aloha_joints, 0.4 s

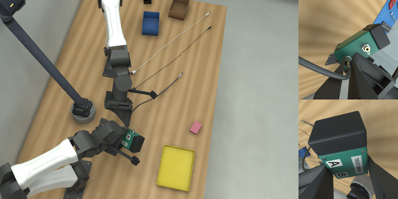R joints 44 -47 141 52 70 -116, 211 -125 954, 15 62 -77, -19 -75 -63, 60. L joints 68 -10 122 23 76 -90, 211 -72 974, 3 -73 -68, 27 -65 71, 12. Camera 351 -604 2168, -6 48 -88, 98 20 4
[1.189, -0.177, 2.126, 0.399, 1.324, -1.563, 0.16, 0.766, -0.828, 2.465, 0.901, 1.220, -2.021, 0.80]

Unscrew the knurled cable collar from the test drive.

[1.121, 0.037, 1.764, 0.729, 1.224, -0.891, 0.09, 0.766, -0.828, 2.465, 0.901, 1.224, -2.017, 0.66]
